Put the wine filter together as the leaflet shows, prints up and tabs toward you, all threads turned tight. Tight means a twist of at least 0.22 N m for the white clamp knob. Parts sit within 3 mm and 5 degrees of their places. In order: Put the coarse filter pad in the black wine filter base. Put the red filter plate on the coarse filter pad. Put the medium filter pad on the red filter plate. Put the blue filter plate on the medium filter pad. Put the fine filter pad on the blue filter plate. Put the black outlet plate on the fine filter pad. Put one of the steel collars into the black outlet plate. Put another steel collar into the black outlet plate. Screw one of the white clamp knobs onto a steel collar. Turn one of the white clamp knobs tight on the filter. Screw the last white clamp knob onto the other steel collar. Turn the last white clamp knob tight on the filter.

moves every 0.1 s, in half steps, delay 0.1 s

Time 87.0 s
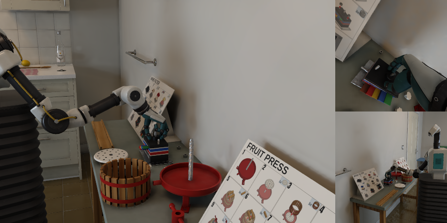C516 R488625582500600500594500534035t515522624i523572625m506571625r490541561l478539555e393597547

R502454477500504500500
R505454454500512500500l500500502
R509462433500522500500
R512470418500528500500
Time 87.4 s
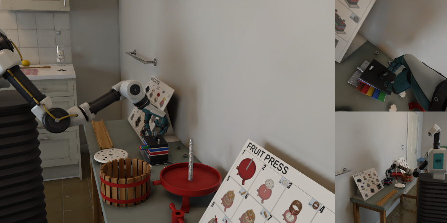C516 R490617575500600500596500529035t515522624i523572625m506571625r490540566l478539558e396595540

R514474416500530500500l501500501
R513478422498526500500
R511480434498520500500
R507484454500514500500
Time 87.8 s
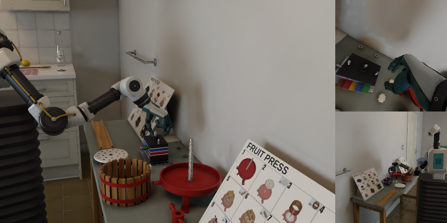C516 R493613559500600500599500510035t515522624i523572625m506571625r490540566l479539559e398592529

hold
R497496495
hold
hold
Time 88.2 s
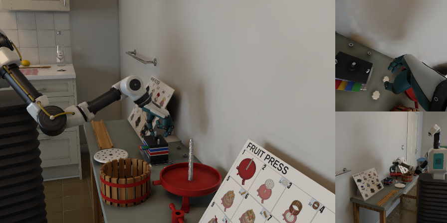C516 R493612555500600500600500506035t515522624i523572625m506571625r490540566l479539559e398591526

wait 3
R498498500
hold
hold
R498496500
hold
B500500501
B504499511
